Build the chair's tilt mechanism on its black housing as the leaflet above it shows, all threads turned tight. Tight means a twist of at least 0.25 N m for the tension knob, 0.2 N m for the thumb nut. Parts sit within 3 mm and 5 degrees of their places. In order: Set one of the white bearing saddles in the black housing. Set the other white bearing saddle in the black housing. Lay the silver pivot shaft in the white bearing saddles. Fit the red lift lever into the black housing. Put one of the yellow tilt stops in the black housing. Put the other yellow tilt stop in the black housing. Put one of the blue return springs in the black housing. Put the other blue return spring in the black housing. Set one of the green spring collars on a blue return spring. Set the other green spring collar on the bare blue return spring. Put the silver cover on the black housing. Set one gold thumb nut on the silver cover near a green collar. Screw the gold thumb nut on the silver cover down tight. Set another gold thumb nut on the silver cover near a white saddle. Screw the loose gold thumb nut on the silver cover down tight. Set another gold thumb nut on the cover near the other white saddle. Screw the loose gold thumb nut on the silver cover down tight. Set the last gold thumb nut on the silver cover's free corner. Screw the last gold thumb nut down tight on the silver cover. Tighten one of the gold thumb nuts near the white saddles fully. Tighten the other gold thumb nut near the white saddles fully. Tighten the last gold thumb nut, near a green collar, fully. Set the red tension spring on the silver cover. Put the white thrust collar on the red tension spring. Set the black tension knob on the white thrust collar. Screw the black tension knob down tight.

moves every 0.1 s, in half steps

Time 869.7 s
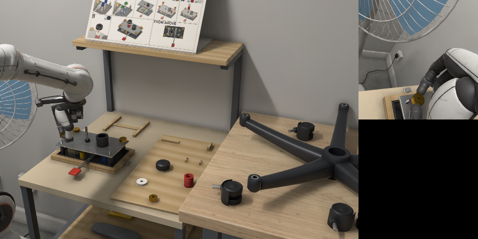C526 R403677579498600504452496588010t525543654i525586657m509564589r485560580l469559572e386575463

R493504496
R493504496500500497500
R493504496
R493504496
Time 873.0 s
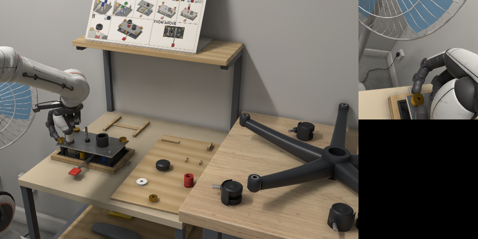C526 R401681578499600503452496588005t514547655i535583657m509563597r486559588l469558579e386575463

Rt509502498i494497498
Rt509503498i494496498m500500501
Rt508504498i495496498
Rt506505498l501500501
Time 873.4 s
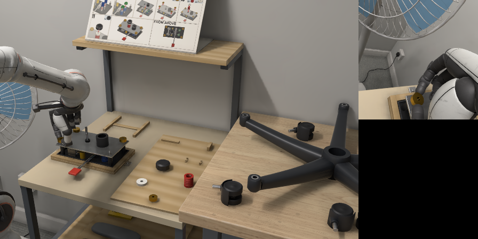C526 R401681578499600503452497588009t522544654i527585657m509563598r486559588l469558579e386575463

Rt503497500i499502500
Rt501494500i499505500
Rt500495500i501505500
Rt494498500i506502500
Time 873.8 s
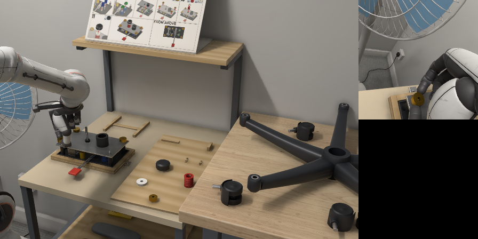C526 R401682578499600503452496588016t524539654i525589657m509563598r486559588l469558580e386575463

Rt488502500i511498500
Rt486505500i513495500
Rt490506500i510494500
Rt496506500i503494499
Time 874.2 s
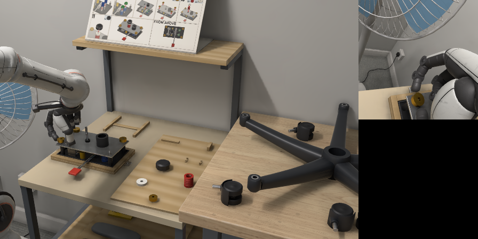C526 R401681578499600503452496588010t509543654i540585657m509563598r486559588l469558580e385575463

Rt502507499i497493498
Rt505508499i495492498
Rt505505499
Rt505503499i496496498
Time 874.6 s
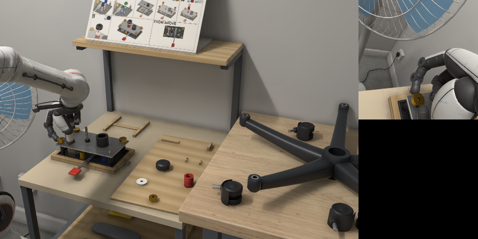C526 R401681578499600503452496588002t511549654i539580657m509563598r486559588l469558580e385575463

Rt506502499
Rt507502498i495497497
Rt508502498i494497497
Rt508502498i493497497
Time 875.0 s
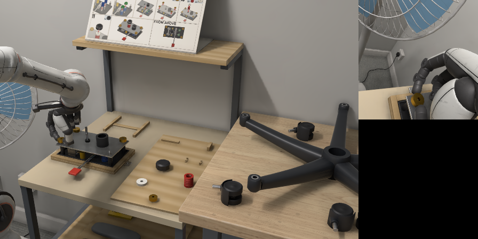C526 R401682578499600503452497588006t515546654i534583657m509563598r486559588l469558580e386575463

Rt509503499i494497498
Rt508504498i495496498
Rt507504498
Rt503498500i498501500
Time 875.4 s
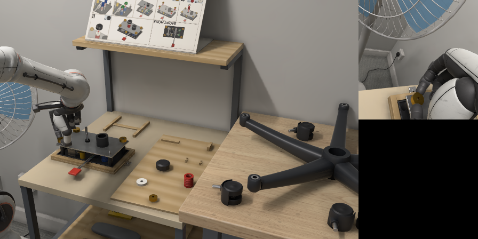C526 R401682578499600503452497588009t524544654i526585657m509563598r486559588l469558580e386575463

Rt501495500i499504500
Rt500495500i500505500
Rt496496500i503503500
Rt490500500i509500500
